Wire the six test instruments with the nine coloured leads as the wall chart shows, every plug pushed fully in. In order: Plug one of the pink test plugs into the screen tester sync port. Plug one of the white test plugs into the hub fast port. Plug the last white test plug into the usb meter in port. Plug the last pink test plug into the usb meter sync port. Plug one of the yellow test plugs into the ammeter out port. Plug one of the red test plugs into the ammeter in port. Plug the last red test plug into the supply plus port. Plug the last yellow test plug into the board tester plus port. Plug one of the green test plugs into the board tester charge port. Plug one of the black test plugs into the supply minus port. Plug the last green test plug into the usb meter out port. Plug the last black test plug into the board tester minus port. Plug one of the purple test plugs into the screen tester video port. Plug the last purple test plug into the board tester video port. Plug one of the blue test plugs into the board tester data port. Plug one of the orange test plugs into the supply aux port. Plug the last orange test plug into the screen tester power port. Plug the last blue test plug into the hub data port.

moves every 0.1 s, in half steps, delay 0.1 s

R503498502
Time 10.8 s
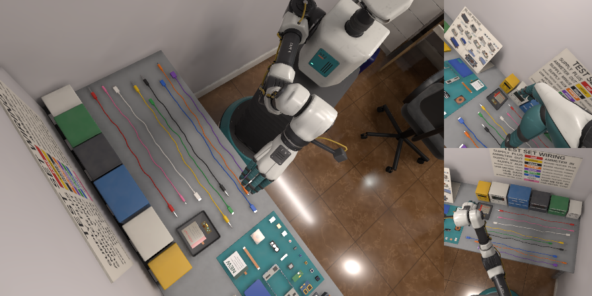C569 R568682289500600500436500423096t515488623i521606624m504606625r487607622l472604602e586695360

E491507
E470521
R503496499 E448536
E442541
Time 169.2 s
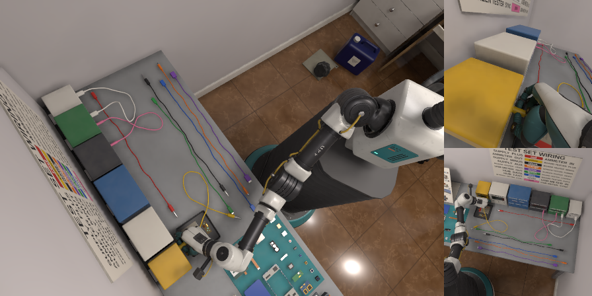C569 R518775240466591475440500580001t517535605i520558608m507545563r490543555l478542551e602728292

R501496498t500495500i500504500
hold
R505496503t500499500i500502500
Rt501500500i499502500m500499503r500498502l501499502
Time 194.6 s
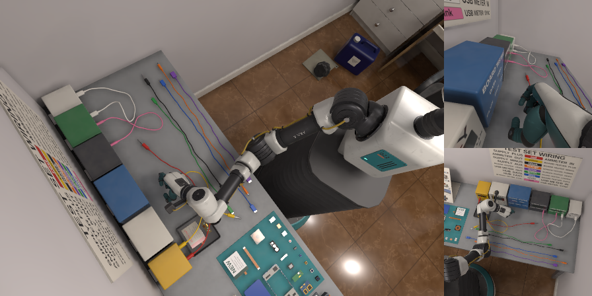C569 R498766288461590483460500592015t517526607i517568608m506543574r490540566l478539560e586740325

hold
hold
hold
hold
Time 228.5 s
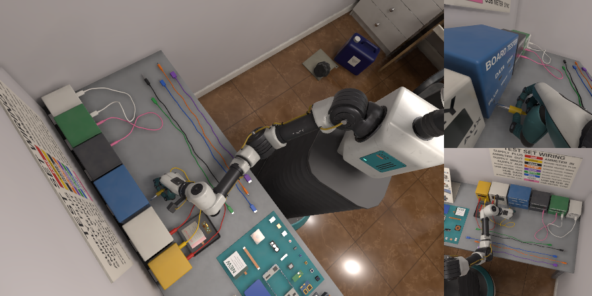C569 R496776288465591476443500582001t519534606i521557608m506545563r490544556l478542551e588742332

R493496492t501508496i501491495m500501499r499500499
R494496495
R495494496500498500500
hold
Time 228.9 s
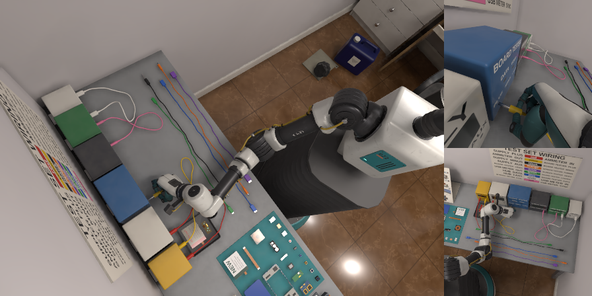C569 R494776286465591476443500582002t519534606i520557608m506546562r489543555l478542551e587741329

hold
hold
R499496497500498500500
R495494496500496500500
R494494495
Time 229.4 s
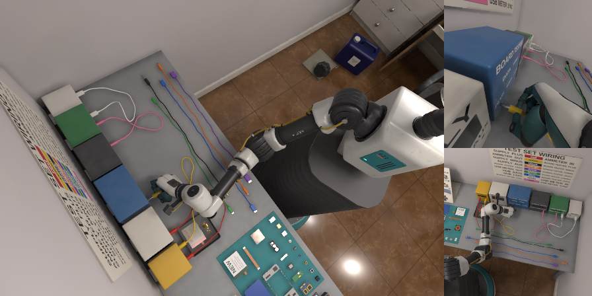C569 R493776286466591476442500581002t519534606i520557608m506546562r489543555l478542551e587741329

R494494495
R493494492499498502500
R494494490t500510495i501490494m500499501
R495494488t501512494i501488493
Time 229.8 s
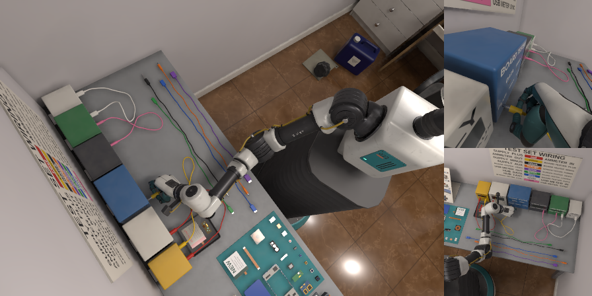C569 R492776285466591475441500580002t519534606i520557608m506546562r489543555l478542551e586740328

R495494487t501514493i502486491
R494494490t502516492i502485490
R491494491t502517491i502483489
R490494488t502518490
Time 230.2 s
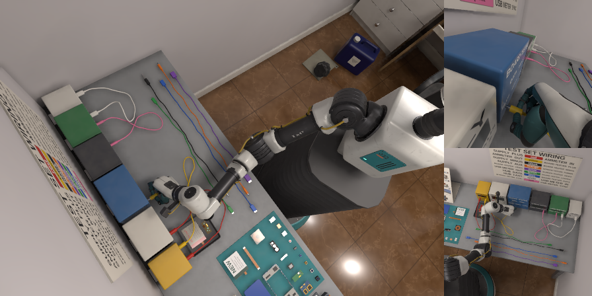C569 R491776284466591475441500580001t518534606i518557608m506545563r489543555l478542551e585739326

R490494484i504483489
R487494485
R484494488
R487494485
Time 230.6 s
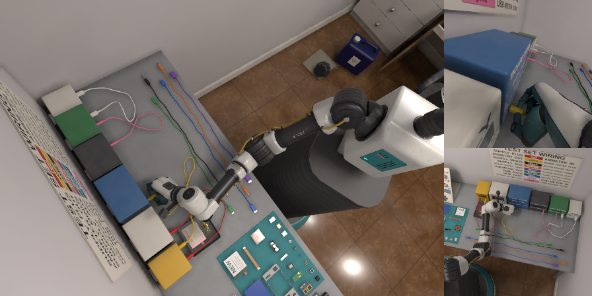C569 R489776283466591475441500580001t517535605i518557608m506545563r489543555l478542551e585739324

R493494483
R493492483
R492492485
R492492485
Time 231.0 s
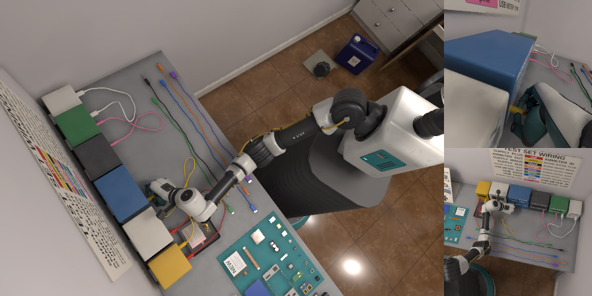C569 R488776282466591475441500581001t517535605i518557608m506545563r489543555l478542551e584738322

hold
hold
R495494491t502509496i502490495
R500496496t501500500i500499500
R501496498t500498501i500502500
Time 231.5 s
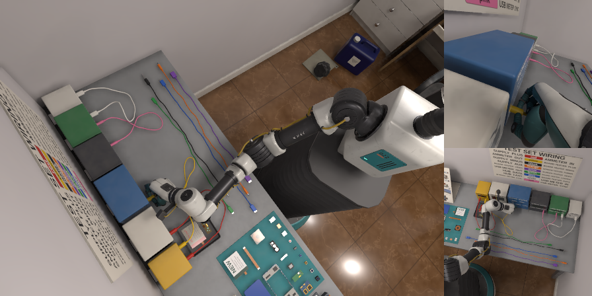C569 R488775282466591475441500580001t517535605i518558608m506545563r489543555l478542551e584737322

Rt500496501i500503500
R501498498t500493500i499506499m500499503r500499502l500499501
Ri499506499m500499506r501497504l501497503
Rt501499500i500504499m500500506r500499504l501498505
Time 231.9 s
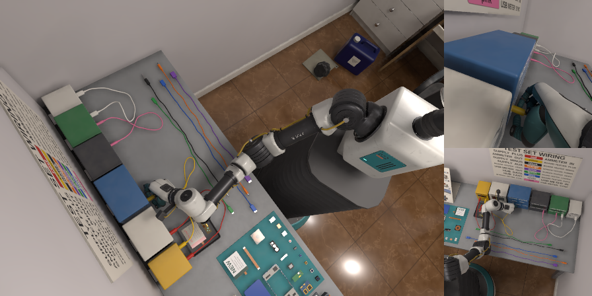C569 R487776281466591475440500580009t516529606i518563608m506544564r490543557l478541552e584738322

Ri500501500m500500506r500498504l501499503
Ri500499500m500500505r500499506l500500502
Rm500500504l500500502
Rr500500504
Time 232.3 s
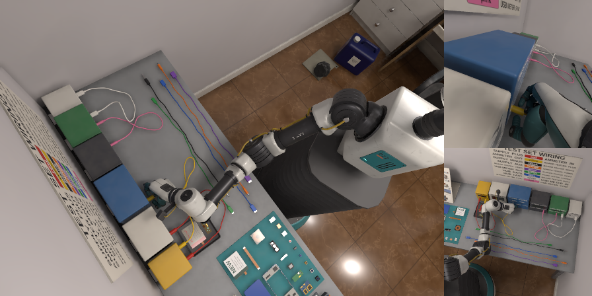C569 R488776282466591475440500580010t517529606i518565607m506544572r490540563l478539556e584738322

R515484505m500500502l501500502
R536464513l501500502
R556454518500492500500
R568462516500480500500l500500502
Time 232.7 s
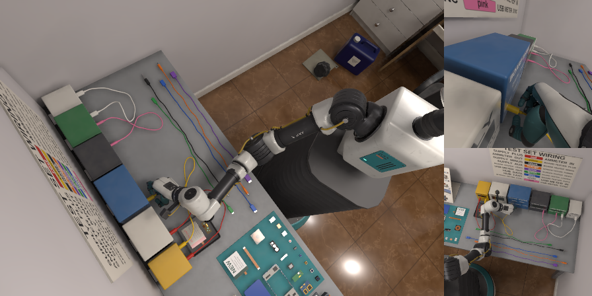C569 R492772283466590475440500580009t517530606i518565607m506543574r490540566l479539558e585739325

R568476507501468498500t500496500i500503500l500500501
R556488499501462498500
R545494495500460500500
R541498493500460500500
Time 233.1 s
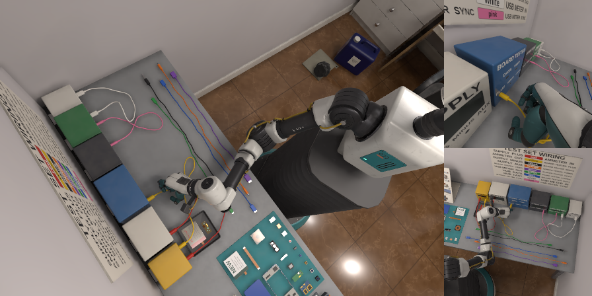C569 R504768284472591468424500565014t517526606i518568607m506544574r490540566l479539559e590743339

R541498493500458500500
R541496493500458500500
R543496494498458499500
R540496495498460499500
